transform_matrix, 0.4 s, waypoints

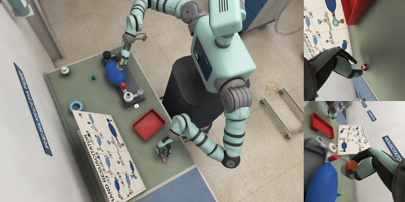R 464 -132 192, 39 10 -91, 37 89 26, 29, tips 14 18 104, 20 59 105, 6 59 105. L 376 348 37, 6 74 -67, -99 11 3, 13, tips 12 -21 105, 13 -57 106, 5 -37 62. Base. Camera 576 465 1156, -19 -34 -92, -95 30 8
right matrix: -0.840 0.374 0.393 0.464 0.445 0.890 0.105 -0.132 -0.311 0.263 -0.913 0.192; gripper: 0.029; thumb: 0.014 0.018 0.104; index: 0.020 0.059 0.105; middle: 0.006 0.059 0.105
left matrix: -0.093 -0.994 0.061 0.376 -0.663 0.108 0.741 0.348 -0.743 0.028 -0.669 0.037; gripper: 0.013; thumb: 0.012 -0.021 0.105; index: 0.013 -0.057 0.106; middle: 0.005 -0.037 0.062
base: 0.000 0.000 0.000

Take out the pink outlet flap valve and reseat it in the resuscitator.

right matrix: -0.840 0.373 0.394 0.464 0.445 0.889 0.106 -0.132 -0.311 0.264 -0.913 0.193; gripper: 0.013; thumb: 0.015 0.035 0.100; index: 0.019 0.049 0.104; middle: 0.006 0.052 0.103
left matrix: -0.050 -0.997 0.063 0.377 -0.656 0.080 0.751 0.361 -0.753 -0.003 -0.658 0.011; index: 0.012 -0.057 0.106
